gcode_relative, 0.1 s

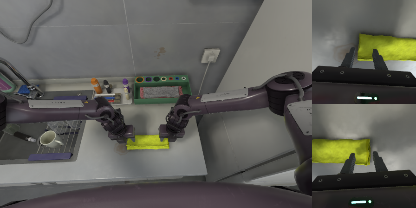R 402 -72 38, 0 15 -99, 0 -99 -15, 43. L 406 123 38, 0 -16 -99, 1 -99 16, 43. Base. Camera 127 -3 767, 56 -3 -83, -5 -100 0

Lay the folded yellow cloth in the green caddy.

T1 G91 G1 X0.2 Y0.0 Z-5.7
T2 G91 G1 X0.1 Y0.0 Z-5.5
